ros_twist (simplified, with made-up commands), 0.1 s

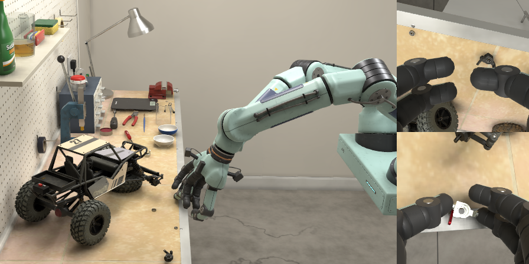R 813 105 29, 57 -22 -79, -11 -98 19, 22, tips 0 -23 175, 15 16 175, -15 27 178. L 788 405 118, 38 -3 -93, -23 96 -13, 15, tips 0 20 159, 15 -18 160, -15 -18 160. Camera 874 1725 860, -7 -93 -36, -100 5 4

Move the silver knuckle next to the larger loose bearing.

right_twist: {linear: {x: 0.001, y: 0.049, z: 0.024}, angular: {x: 0.01, y: 0.10, z: 0.58}}
right_gripper: {position: 0.007}
right_thumb: {thumb_x: 0.000, thumb_y: 0.000, thumb_z: 0.000}
right_index: {index_x: 0.000, index_y: 0.000, index_z: 0.000}
right_middle: {middle_x: 0.000, middle_y: 0.000, middle_z: 0.000}
left_twist: {linear: {x: 0.000, y: 0.000, z: 0.000}, angular: {x: 0.00, y: 0.00, z: 0.00}}
left_gripper: {position: 0.015}
left_thumb: {thumb_x: 0.000, thumb_y: 0.000, thumb_z: 0.000}
left_index: {index_x: 0.000, index_y: 0.000, index_z: 0.000}
left_middle: {middle_x: 0.000, middle_y: 0.000, middle_z: 0.000}
